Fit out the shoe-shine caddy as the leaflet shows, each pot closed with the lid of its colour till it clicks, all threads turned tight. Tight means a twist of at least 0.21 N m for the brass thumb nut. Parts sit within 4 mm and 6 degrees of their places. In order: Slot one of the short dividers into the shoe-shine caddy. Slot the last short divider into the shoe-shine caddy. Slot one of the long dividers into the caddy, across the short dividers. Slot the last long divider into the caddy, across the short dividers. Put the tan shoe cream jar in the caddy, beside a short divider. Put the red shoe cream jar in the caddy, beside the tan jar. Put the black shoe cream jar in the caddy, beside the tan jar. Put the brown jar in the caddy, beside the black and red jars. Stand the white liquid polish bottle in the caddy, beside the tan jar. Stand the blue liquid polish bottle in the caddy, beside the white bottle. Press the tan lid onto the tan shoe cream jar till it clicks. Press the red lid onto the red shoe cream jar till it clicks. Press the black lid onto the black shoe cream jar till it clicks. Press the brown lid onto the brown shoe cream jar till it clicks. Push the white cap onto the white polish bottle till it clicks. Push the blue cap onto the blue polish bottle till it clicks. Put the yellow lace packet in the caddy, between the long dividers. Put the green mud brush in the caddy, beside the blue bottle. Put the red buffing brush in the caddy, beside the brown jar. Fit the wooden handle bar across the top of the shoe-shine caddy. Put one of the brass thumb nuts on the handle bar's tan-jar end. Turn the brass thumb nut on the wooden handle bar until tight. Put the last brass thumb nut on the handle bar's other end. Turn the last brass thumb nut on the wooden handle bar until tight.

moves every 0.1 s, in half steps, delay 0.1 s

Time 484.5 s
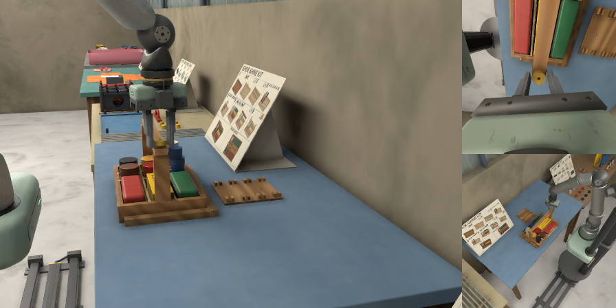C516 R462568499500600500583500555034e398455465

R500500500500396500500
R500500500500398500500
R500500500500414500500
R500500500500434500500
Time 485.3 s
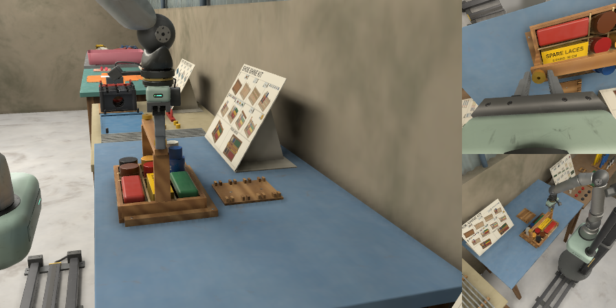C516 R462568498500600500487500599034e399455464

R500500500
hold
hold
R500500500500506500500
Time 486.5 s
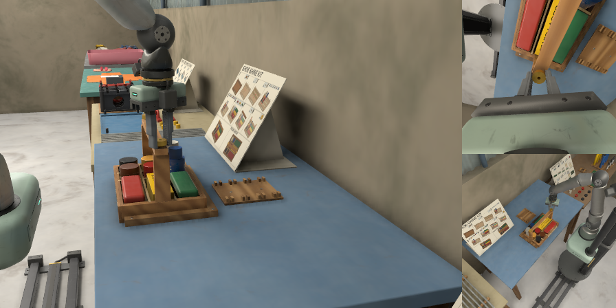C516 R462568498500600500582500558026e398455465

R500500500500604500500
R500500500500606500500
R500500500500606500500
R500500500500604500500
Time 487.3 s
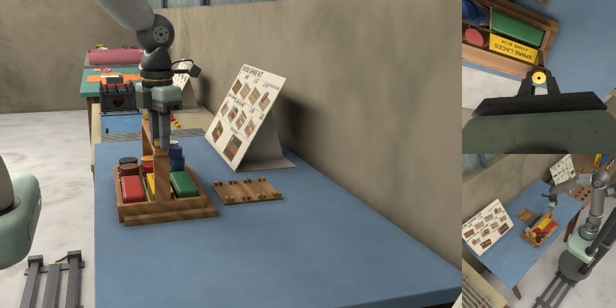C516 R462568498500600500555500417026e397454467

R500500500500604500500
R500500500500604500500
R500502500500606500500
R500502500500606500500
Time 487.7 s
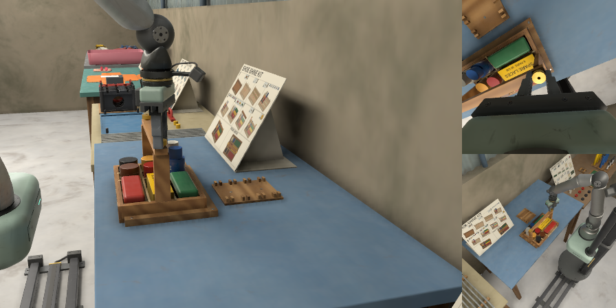C516 R462568498500600500478500402026e397454468

R500502500500604500500
R500502500500604500500
R500502500500604500500
R500502500500604500500
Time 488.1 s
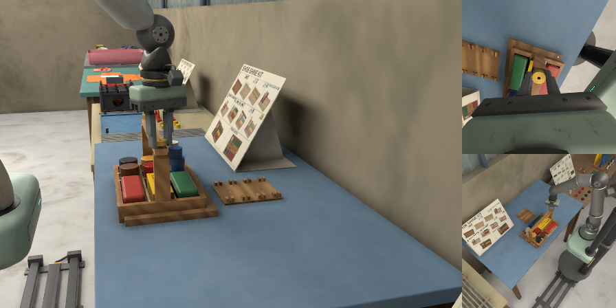C516 R462568498500600500415500448026e397454468

R500502500500606500500
R500502500500606500500
R500502500500604500500
R500502500500600500500
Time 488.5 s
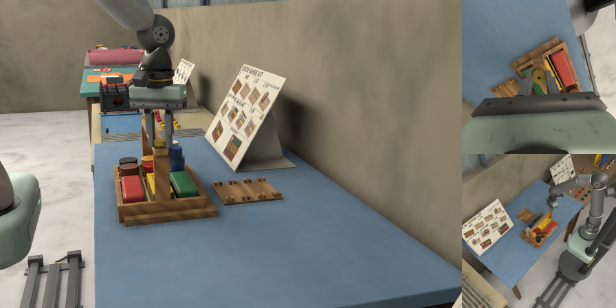C516 R462568498500600500403500526026e397454469

R500502500500586500500
R500502500500566500500
R500502500500538500500
hold
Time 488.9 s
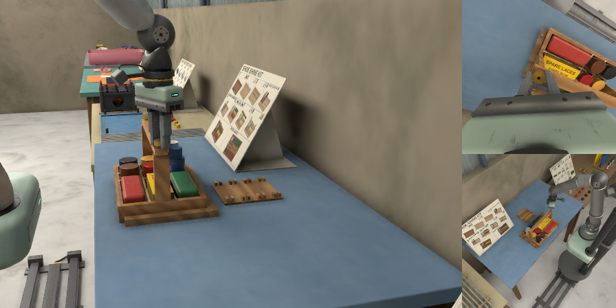C516 R462568498500600500433500575026e397454470

hold
R500502500500500500510
R500502500500500500509
hold
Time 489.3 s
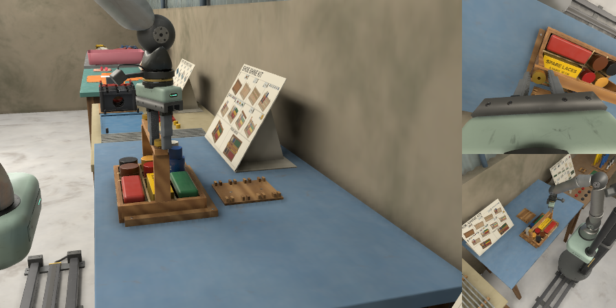C516 R462568498500600500436500577036e397454470

hold
R500498500502494499500
R500498500502472499500
R500500500500446500500
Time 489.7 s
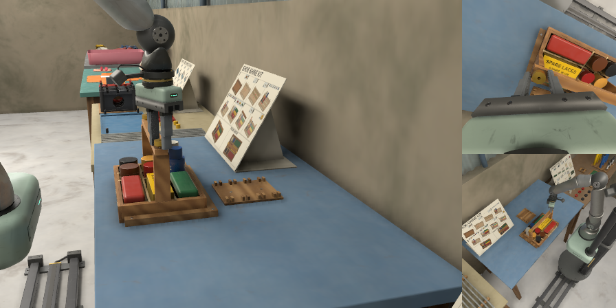C516 R462568498500600500432500573035e396454470

R500502500500422500500
R500500500500404500500
R500498500500398500500
R501500502500396500500
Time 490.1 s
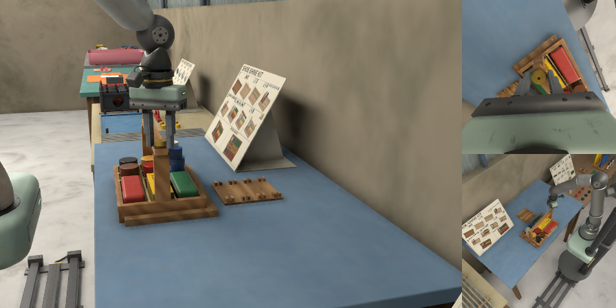C516 R462568498500600500402500519035e397454469

R500500500500396500500e506500491
R500500500500394500500
R499500498500396500500
R498500501500396500500
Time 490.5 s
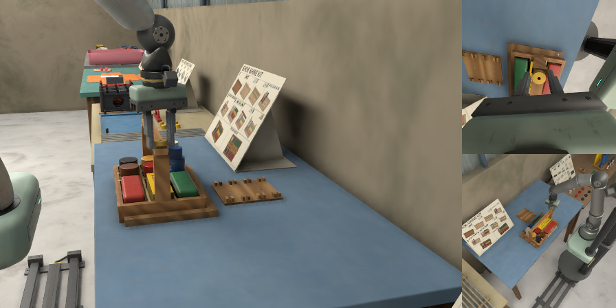C516 R462568498500600500418500442035e397454468

R500500500500396500500
R502500499500396500500
R500500500500396500500
R500500500500396500500
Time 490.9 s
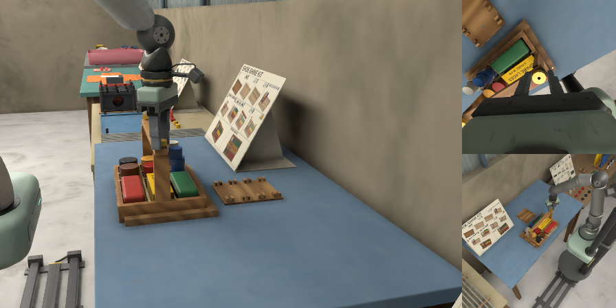C516 R462568498500600500484500401035e398454467

R500500500500396500500
R500500500500396500500
R500500500500394500500
R500500500500394500500
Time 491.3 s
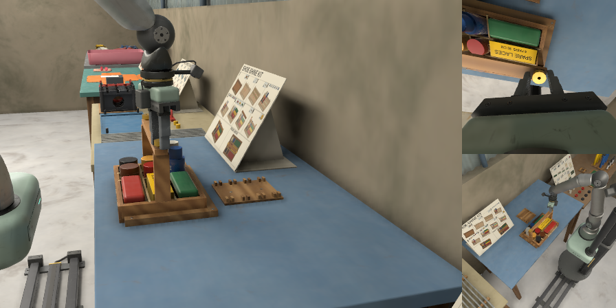C516 R462568498500600500560500420035e398454467

R500500500500396500500
R500500500500396500500
R500500500500396500500
R500500500500396500500
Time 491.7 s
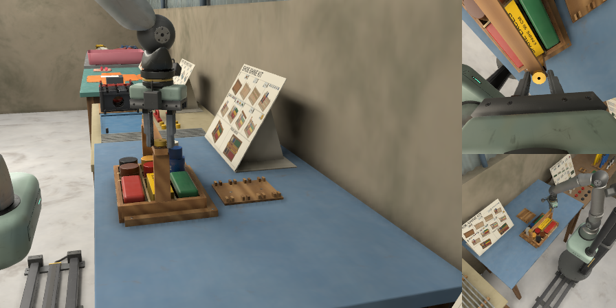C516 R462568498500600500599500488035e398454466

R500500500500396500500
R500500500500396500500
R500502500502396499500
R500502500502396499500
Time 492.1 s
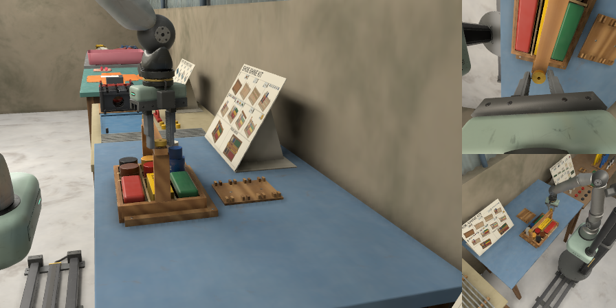C516 R462568498500600500577500563035e399455465

R500500500500396500500
R500500500500398500500
R500500500500414500500
R500500500500434500500
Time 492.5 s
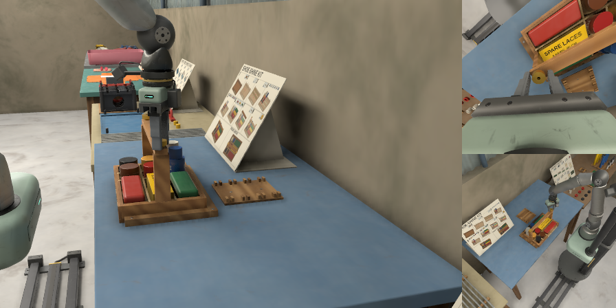C516 R462568498500600500511500599035e399455464

R500500500500462500500
hold
hold
R500500500500500500465
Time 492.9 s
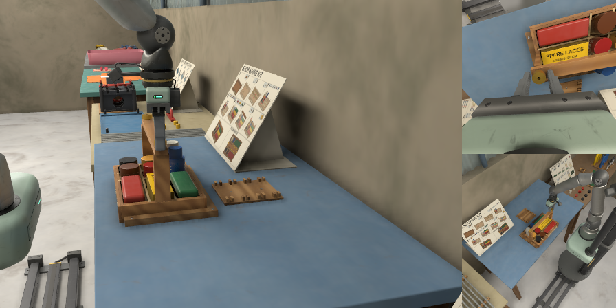C516 R462568498500600500487500599035e399455464

hold
hold
hold
R500500500500506500500
R500500500500528500500
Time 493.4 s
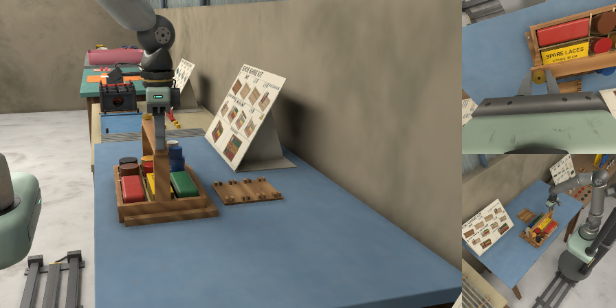C516 R462568498500600500487500599026e399455464

R500500500500554500500
R500500500500578500500
R500500500500596500500
R500500500500602500500
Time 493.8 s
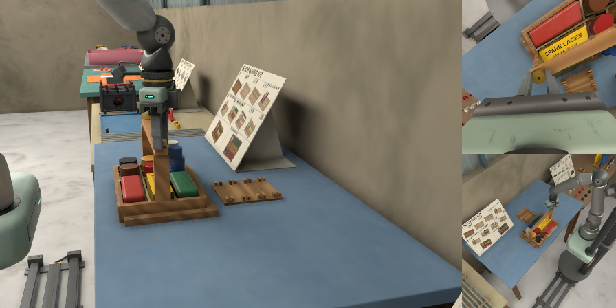C516 R462568498500600500525500597026e399455464

R500500500500604500500
R500500500500604500500
R500500500500604500500
R500500500500606500500
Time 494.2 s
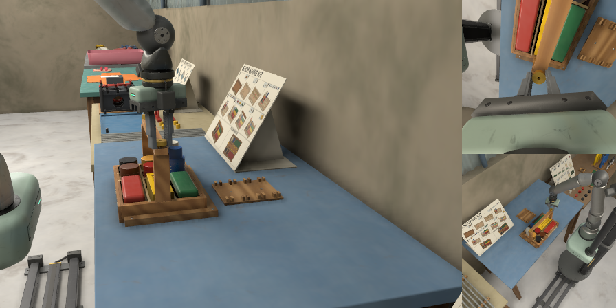C516 R462568498500600500587500550026e399454465

R500500500500606500500
R500500500500604500500
R500500500500604500500
R500500500500604500500
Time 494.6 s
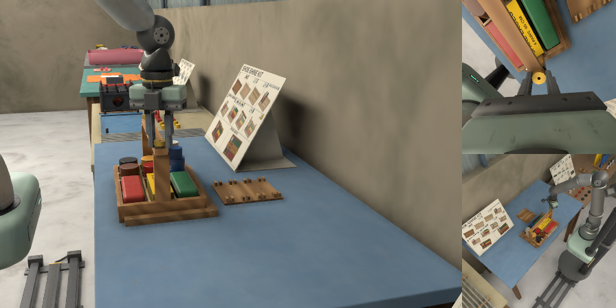C516 R462568498500600500596500472026e398454466

R500500500500604500500
R500500500500604500500
R500500500500604500500
R500500500500606500500
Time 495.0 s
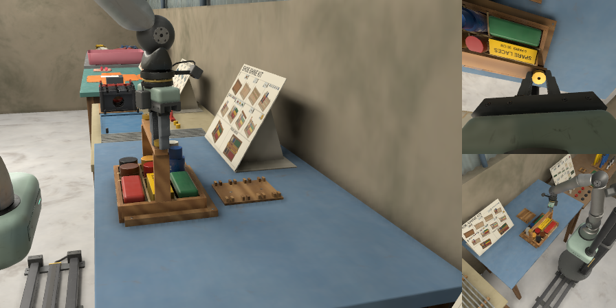C516 R462568498500600500547500412026e398454467

R500500500500606500500
R500500500500604500500
R500500500500604500500
R500500500500604500500
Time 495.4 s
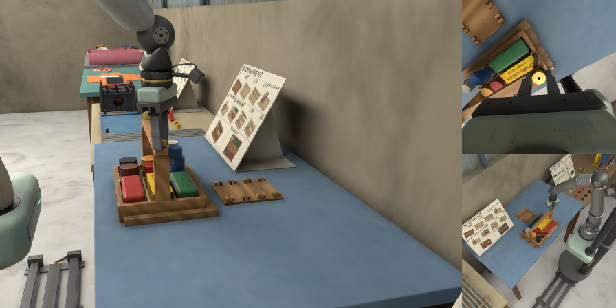C516 R462568498500600500469500405026e397454468

R500500500500604500500
R500500500500606500500
R500500500500606500500
R500500500500604500500
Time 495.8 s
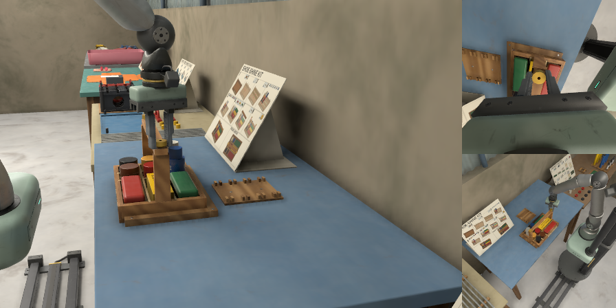C516 R462568498500600500410500457026e397454469

R500502500500604500500
R500502500500604500500
R500502500500602500500
R500502500500588500500
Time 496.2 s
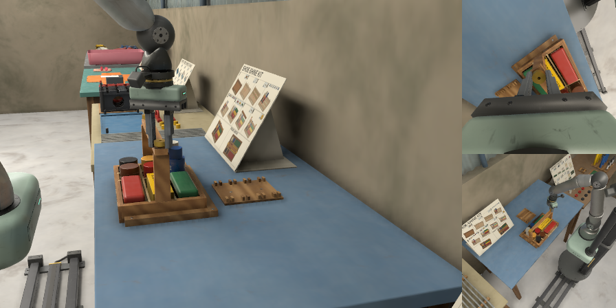C516 R462568498500600500406500534026e397454469

R500502500500566500500
R500502500500538500500
hold
hold
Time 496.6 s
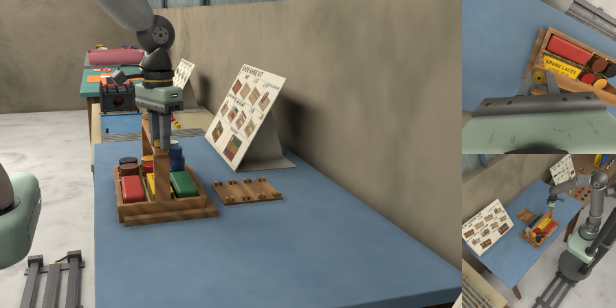C516 R462568498500600500435500576026e397454470

R500502500500500500510
R500502500500500500509
hold
hold
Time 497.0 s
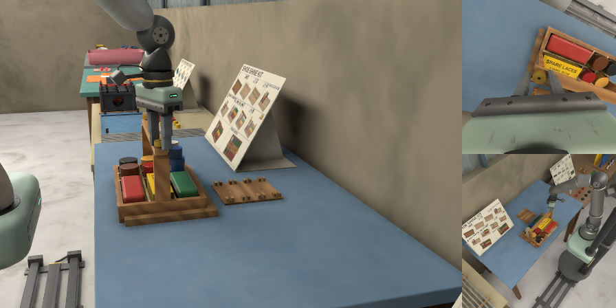C516 R462568498500600500436500576036e397454470

R500502500500494500500
R500502500500472500500e503502490
R500502500500446500500
R500502500500420500500
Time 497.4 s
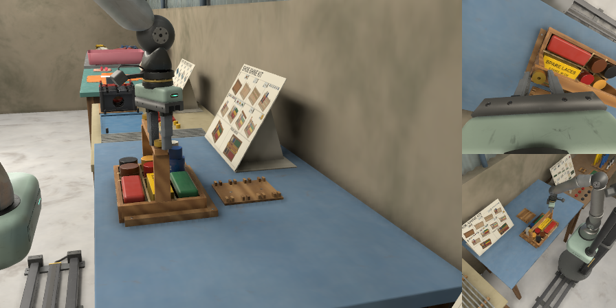C516 R462568499500600500429500570035e397454469

R498502501500402500500
R500502500500396500500
R499502498500396500500
R500502500500396500500
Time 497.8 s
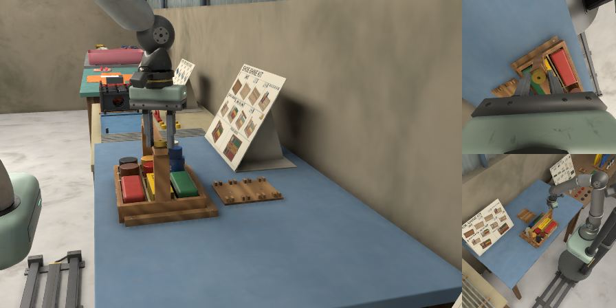C516 R462568498500600500400500509035e397455468

R500500500500394500500
R500498500500396500500
R500500500500396500500
R498500501500394500495
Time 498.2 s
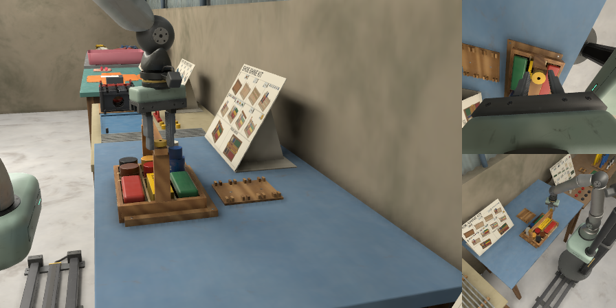C516 R462569498500600500424500435039e397455468

R501502502500394500500
R503502500500394500500
R502502499500396500500
R500502500500396500500
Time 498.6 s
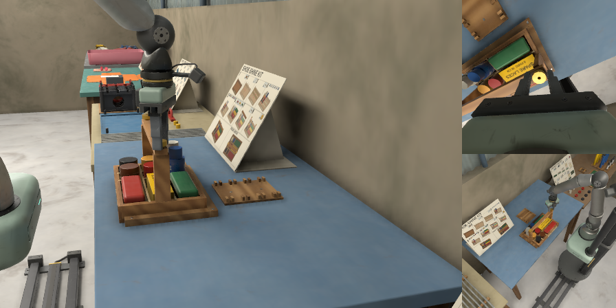C516 R462568498500600500495500400034e398455467

R502502499500396500500
R500502500500396500500
R496502501500396500500
R498502501500396500500
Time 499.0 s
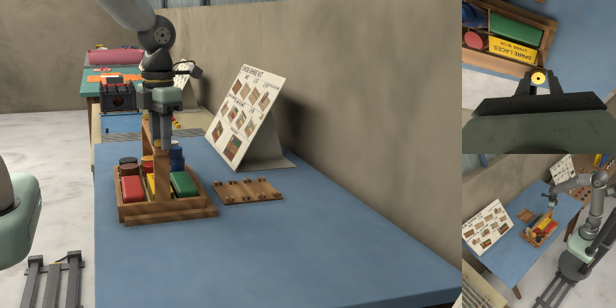C516 R462568498500600500568500426034e398455466

R501502502500394500500
R502502503500394500500
R500502500500396500500
R500502500500396500500
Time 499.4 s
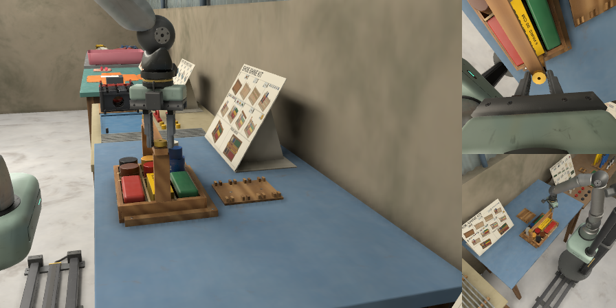C516 R462568498500600500600500498034e398455466

R499500498500396500500
R500498500500396500500
R501500502500396500500
R497502502500394500500
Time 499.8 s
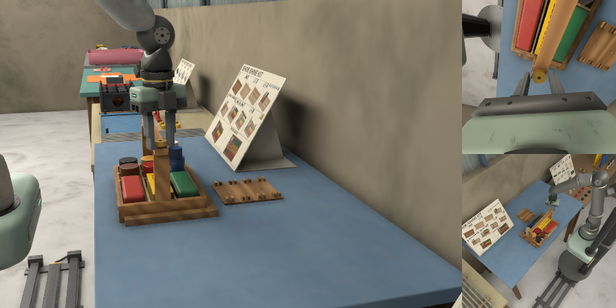C516 R462568498500600500571500570034e399455465

R498502501500398500500
R498502501501414502500e507500490
R500502500501434502500
R499502498500462500500
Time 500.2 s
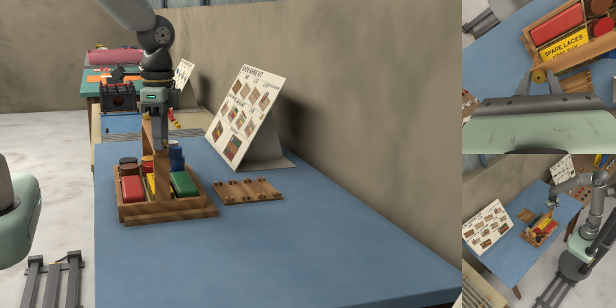C516 R462568499500600500505500600034e399455463

hold
hold
hold
R502502499500502500466
